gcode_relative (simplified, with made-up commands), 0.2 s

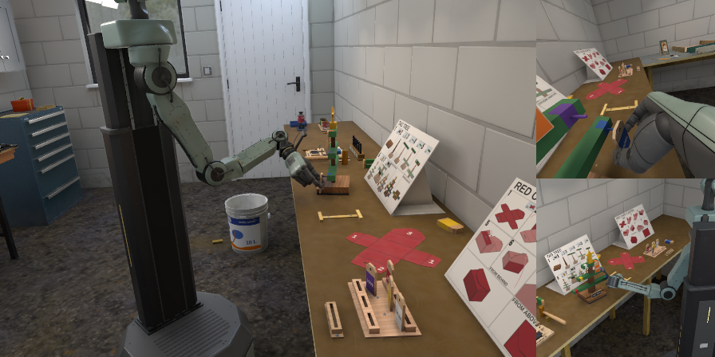R 363 497 75, 59 41 -69, 56 -83 -1, 21, tips 20 28 148, 20 83 150, 8 54 76, -13 52 68. Base. Camera 1334 -640 601, -71 63 -32, 68 73 -6

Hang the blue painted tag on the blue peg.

G91 G1 X6.1 Y4.8 Z-1.3 A0.3 B-1.0 C0.0 S6.0
